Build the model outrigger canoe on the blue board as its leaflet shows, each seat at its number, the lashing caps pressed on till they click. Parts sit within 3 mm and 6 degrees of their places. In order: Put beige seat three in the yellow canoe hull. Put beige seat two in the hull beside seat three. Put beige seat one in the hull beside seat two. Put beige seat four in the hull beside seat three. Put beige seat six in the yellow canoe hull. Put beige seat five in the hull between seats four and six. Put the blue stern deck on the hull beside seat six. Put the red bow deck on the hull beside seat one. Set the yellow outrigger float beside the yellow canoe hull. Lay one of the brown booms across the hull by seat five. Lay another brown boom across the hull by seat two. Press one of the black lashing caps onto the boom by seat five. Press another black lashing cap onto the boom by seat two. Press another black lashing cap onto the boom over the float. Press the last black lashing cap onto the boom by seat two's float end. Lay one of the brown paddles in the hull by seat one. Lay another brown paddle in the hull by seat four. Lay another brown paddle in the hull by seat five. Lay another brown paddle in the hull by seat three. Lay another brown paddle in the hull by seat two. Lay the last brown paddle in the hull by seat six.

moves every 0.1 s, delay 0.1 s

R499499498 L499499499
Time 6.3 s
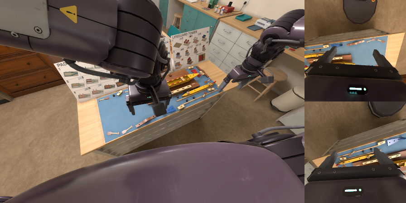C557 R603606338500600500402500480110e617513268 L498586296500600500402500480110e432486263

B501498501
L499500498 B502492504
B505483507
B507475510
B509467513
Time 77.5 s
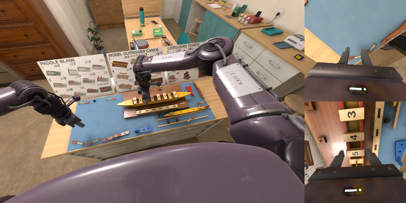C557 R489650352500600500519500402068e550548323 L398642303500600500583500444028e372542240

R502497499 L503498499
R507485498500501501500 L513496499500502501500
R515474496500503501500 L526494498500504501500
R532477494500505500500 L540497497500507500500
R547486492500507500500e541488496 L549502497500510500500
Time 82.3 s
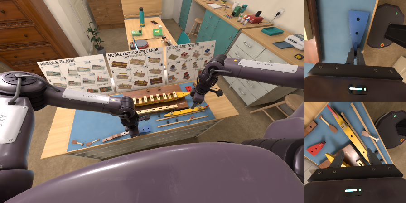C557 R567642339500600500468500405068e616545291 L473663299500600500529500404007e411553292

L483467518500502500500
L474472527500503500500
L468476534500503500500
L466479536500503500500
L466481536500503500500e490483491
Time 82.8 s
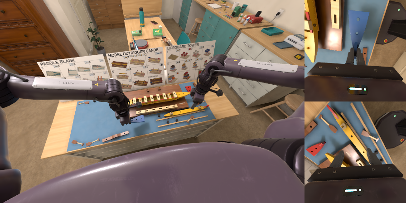C557 R567642339500600500468500405068e616545291 L461649313500600500525500403007e404544288

L467482535500503500500
L468483536500503500500
L469487533500502500500
L477498524501501500500
L486508513501501500500
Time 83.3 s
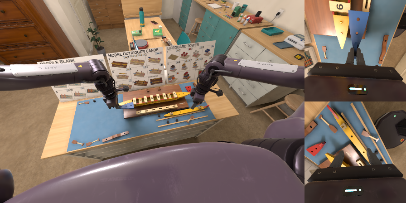C557 R567642339500600500468500405068e616545291 L444642333500600500520500402007e400537284

L494509504
L498505500
L500502499
hold
hold
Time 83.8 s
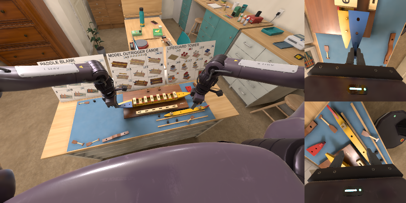C557 R567642339500600500468500405068e616545290 L442645334500600500519500402007e400538284

L499500498
L499500500
L497500507
L496501514
L496501515
L497501513500500501500
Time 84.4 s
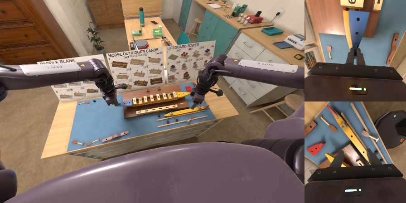C557 R567642339500600500468500405068e616545290 L441645340500600500519500402007e403539286

L498500507
L498501503
L498502500
L499503499
L500503499
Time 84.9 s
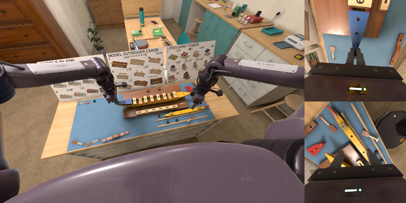C557 R567642338500600500468500405068e616545290 L441647342499600500519500402007e405540288

L500504499
L499505499
L499504499
L499502499
hold
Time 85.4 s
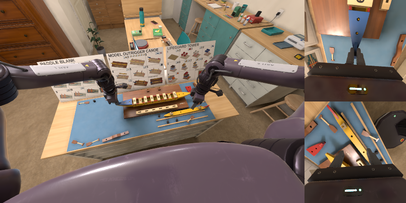C557 R567642339500600500468500405068e616545291 L441648342500600500519500402007e405541288

hold
hold
R499499499500500500460 L499501499500500500517
R499499499500500500460
R499499499500500500460
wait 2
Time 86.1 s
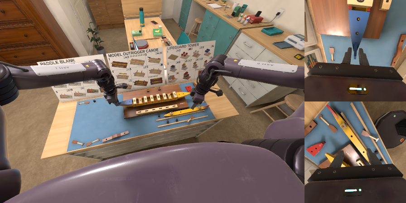C557 R567642339500600500468500405056e616545291 L441649342500600500519500402024e405542288

R500499498500500500469
hold
hold
R500497502501495500500 L499491498
R502494507501486500500 L499478498
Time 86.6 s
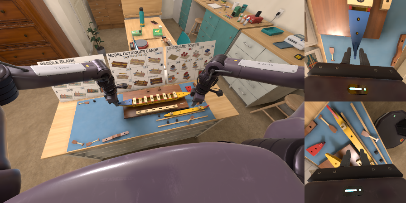C557 R567642338500600500469500405027e616545290 L441649342500600500519500402024e405542288

R505495512500473500500 L491475491500498500500
R506499514500462500500e491494511 L476485478500494500500
R505502515500455500500e489493513 L466495469500490500500
R505502515501453499500 L462499466500488500500e469497471
R505503513501453500500 L462500466500487500500e471497469
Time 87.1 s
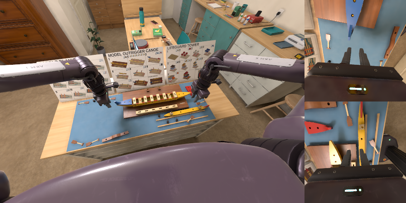C557 R571641347500600500540500408025e613542294 L428640331499600500532500405024e391536276

R506503513501453500500 L463500467500486500500
R507504513501453500500e494504508 L464499467500485500500
R506503514501453500500 L464499466499485499500e475510462
R507504514500453500500 L464500467500486499500e477514459
R507504517500452500500e489503512 L463501467500487500500e481512459
